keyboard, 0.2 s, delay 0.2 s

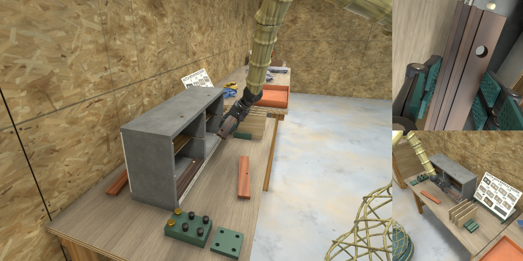R 155 460 1054, -42 84 33, -82 -51 25, 50. Base. Camera 632, -1 42 91, 100 1 0

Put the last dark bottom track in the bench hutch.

> a13 f35 s15 k6 l3 x10
